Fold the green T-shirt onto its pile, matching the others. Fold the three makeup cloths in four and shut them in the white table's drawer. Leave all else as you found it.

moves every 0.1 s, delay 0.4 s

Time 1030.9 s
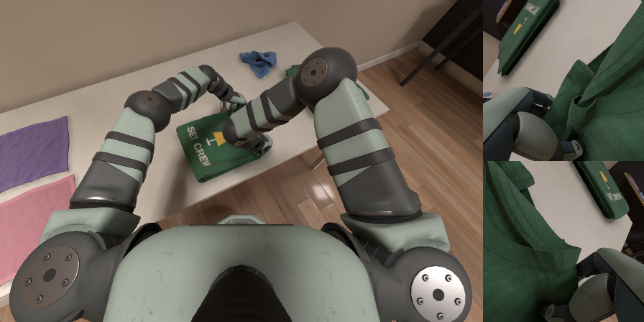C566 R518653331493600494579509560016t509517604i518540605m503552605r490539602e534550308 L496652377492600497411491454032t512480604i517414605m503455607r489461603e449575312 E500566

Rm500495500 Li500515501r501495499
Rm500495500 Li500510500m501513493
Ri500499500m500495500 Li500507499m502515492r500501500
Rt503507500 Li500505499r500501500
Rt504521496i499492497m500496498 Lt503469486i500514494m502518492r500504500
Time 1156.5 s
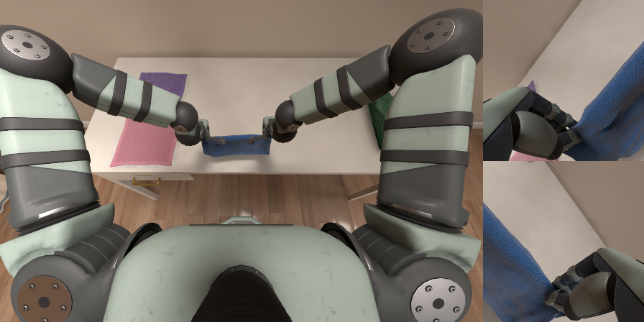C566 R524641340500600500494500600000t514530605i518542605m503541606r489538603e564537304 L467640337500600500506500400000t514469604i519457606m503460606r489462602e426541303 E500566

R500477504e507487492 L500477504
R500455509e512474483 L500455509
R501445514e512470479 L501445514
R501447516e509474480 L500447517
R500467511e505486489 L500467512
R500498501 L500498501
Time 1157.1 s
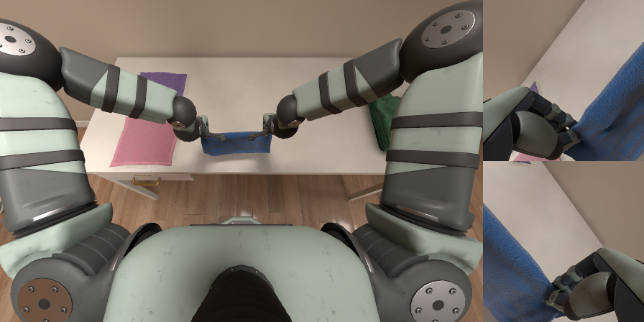C566 R524632342499600500494500600000t514530605i518542605m503541606r489538602e567531300 L467631339500600500506500400000t514469604i519457606m503460606r489462602e424534299 E500566

R500553481 L500553480
R500585467 L500585466e514551534
R500520493 L500519492
R500444522 L500444522
R501482500e505493495 L500482500
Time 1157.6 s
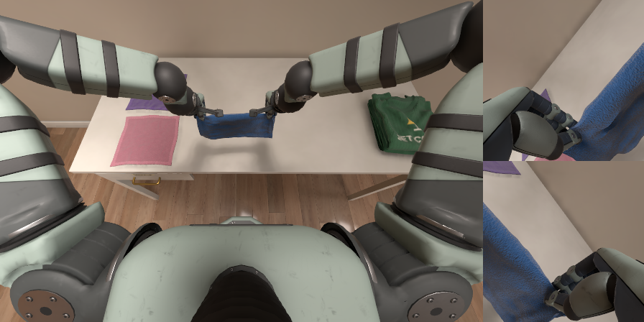C566 R524627344500600500494500600000t514530605i518542605m503541606r489538602e567528300 L467626342499600500506500400000t514469604i519457606m503460606r489462602e424531298 E500566

R500556468e488540524 L501556468
R500532490t503534482e493523514 L501532490
R500476521e507485491 L500476521
R500485512e504492496 L499485512
R500524486e495520511 L500525486
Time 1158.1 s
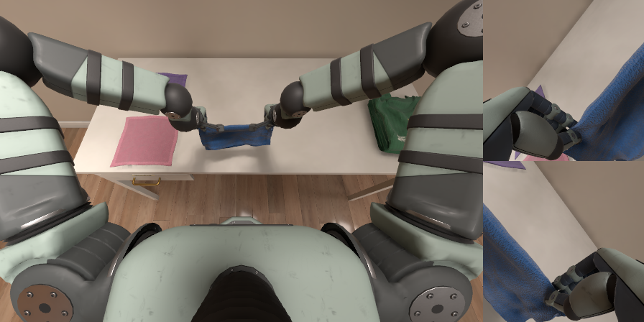C566 R524637340500600501494499600000t514530605i518542605m503541606r489538602e565535305 L467636337500600500506500400000t514469604i519457606m503460606r489462602e426538304 E500566

R500528484 L500528484
L500511494
hold
R501500499
hold
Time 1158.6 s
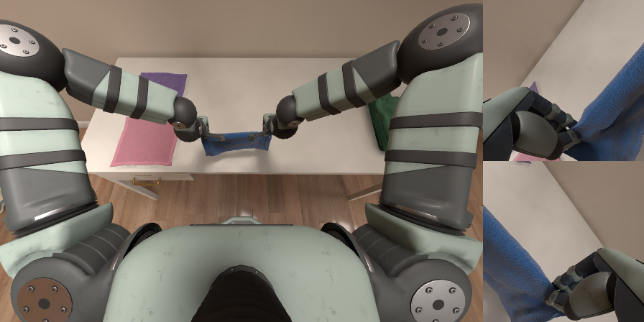C566 R524641340500600500494500600000t514530605i518542605m503541606r489538602e565537304 L467640337500600500506500400000t514469604i519457606m503460606r489462602e426540303 E500566

hold
hold
hold
hold
hold
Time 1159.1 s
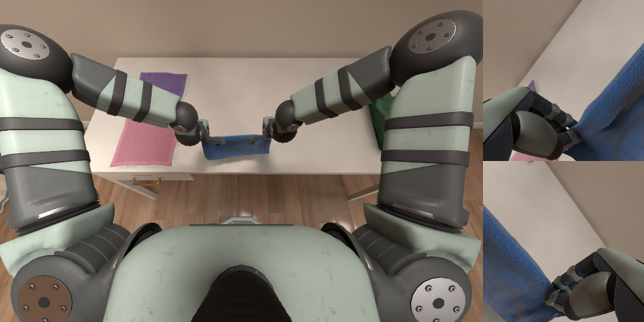C566 R524641340500600500494500600000t514530605i518542605m503541606r489538602e565537304 L467640337500600500506500400000t514469604i519457606m503460606r489462602e426540303 E500566

hold
hold
hold
hold
hold
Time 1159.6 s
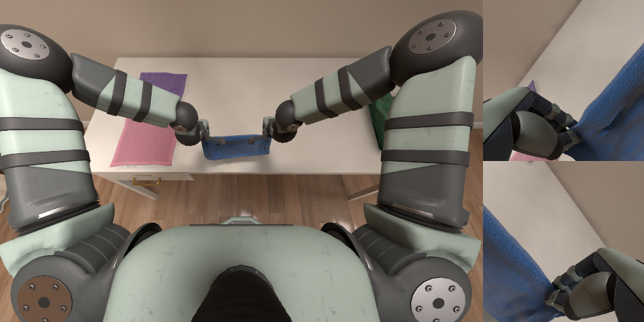C566 R524641340500600500494500600000t514530605i518542605m503541606r489538602e565537304 L467640337500600500506500400000t514469604i519457606m503460606r489462602e426540303 E500566

hold
hold
hold
hold
hold
